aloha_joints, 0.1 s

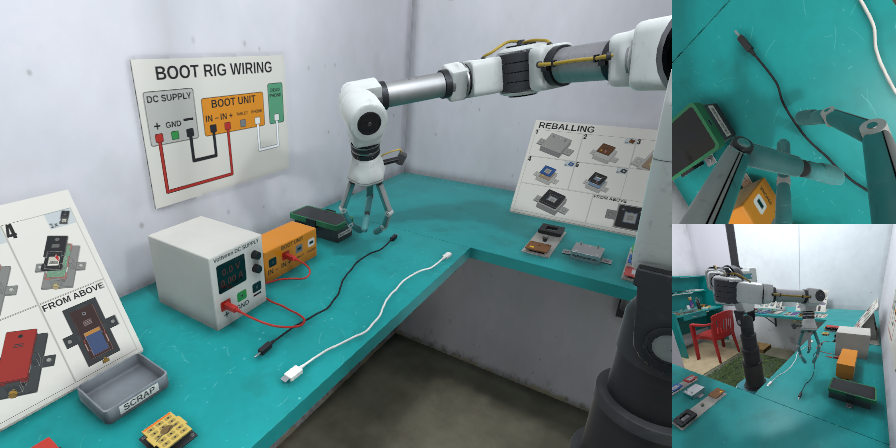R joints 84 36 -95 87 -114 90 116, 592 -214 88, 16 -30 -94, -43 84 -34, 50, tips 0 53 155, 18 10 199, -18 10 199. Torso joints 394. Base. Camera 24 574 487, 60 -71 -38, -76 -65 -1
[1.474, 0.627, -1.657, 1.521, -1.983, 1.572, 2.025, 0.28, 0.000, 0.053, 0.155, 0.018, 0.010, 0.199, -0.018, 0.010, 0.199, 0.394, 0.000, 0.000, 0.000]

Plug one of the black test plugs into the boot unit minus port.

[1.477, 0.704, -1.660, 1.457, -1.946, 1.564, 2.067, 0.28, 0.000, 0.053, 0.155, 0.018, 0.009, 0.199, -0.018, 0.010, 0.199, 0.393, 0.000, 0.000, 0.000]
